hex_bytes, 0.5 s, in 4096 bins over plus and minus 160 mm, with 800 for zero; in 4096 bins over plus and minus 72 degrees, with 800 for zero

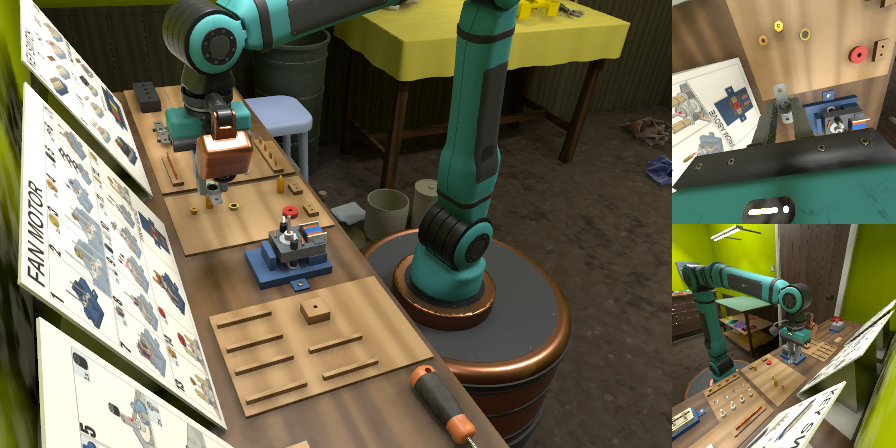R -157 462 749, -1 100 0, 91 1 41, 21. Camera 565, 4 57 82, 100 -7 0

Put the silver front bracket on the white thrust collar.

44AB5F78B7F77FB800DC7
